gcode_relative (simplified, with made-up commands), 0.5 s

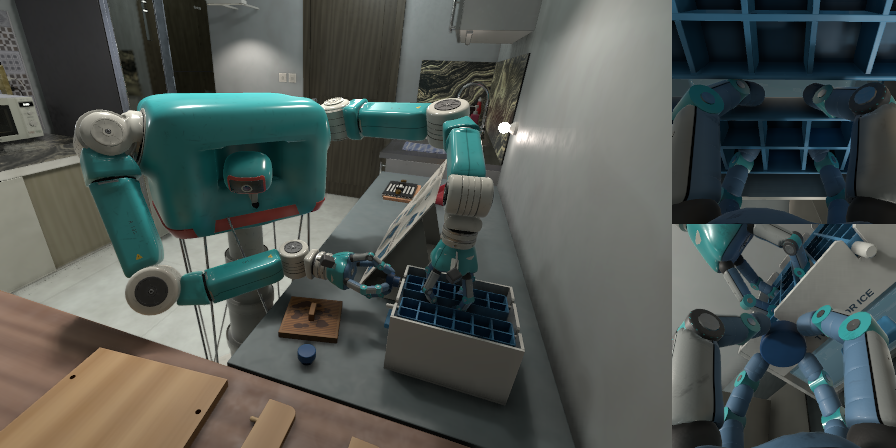R 441 140 108, 83 55 3, -2 9 -100, 34, tips 0 -22 121, 22 0 121, 0 25 122, -26 0 122. L 547 198 102, 1 0 -100, -16 -99 0, 48, tips 0 27 122, 27 0 122, 0 -34 123, -33 0 122. Base. Camera 856 -293 504, -74 53 -42, 57 82 4

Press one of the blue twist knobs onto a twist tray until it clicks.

T1 G91 G1 X-2.0 Y-1.5 Z0.0 A0.0 B0.0 C0.0 S47.4
T1 M100 (thumb) 0.0 -6.0 1.6
T1 M100 (index) 7.2 0.0 2.0
T1 M100 (middle) 0.0 3.3 1.0
T1 M100 (ring) -4.5 0.0 1.1
T2 G91 G1 X0.3 Y-0.7 Z1.9 A0.0 B0.0 C0.0 S62.9
T2 M100 (thumb) 0.0 7.8 1.1
T2 M100 (index) 14.2 0.0 0.2
T2 M100 (middle) 0.0 -2.9 1.2
T2 M100 (ring) -3.7 0.0 1.2
